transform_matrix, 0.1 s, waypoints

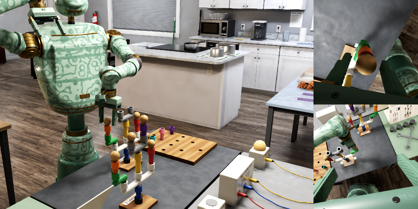R 291 -204 640, 61 14 -78, 22 -98 0, 110. L 491 -51 256, -5 -5 -100, -86 -50 6, 54. Base. Camera 1771 -721 781, -77 57 -30, 59 81 1
right matrix: 0.763 0.222 0.607 0.291 0.172 -0.975 0.140 -0.204 0.623 -0.003 -0.782 0.640; gripper: 0.110
left matrix: 0.506 -0.861 -0.046 0.491 -0.862 -0.504 -0.048 -0.051 0.018 0.064 -0.998 0.256; gripper: 0.054
base: 0.000 0.000 0.000

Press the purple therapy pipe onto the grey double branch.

right matrix: 0.764 0.227 0.604 0.291 0.175 -0.974 0.144 -0.203 0.621 -0.004 -0.784 0.639
left matrix: 0.508 -0.861 -0.035 0.489 -0.861 -0.507 -0.043 -0.042 0.020 0.052 -0.998 0.289
